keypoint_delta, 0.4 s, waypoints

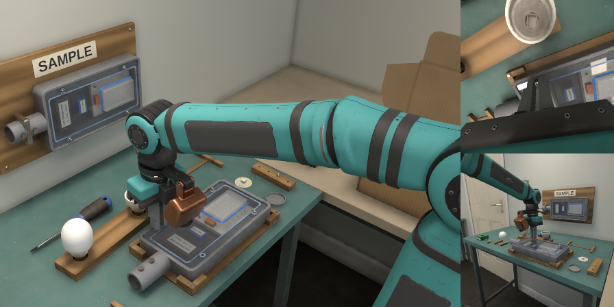R -112 689 780, 0 100 0, 72 0 69, 8. Camera 751, 3 55 83, 100 -5 0

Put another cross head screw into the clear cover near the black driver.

R501503501502501509497501489
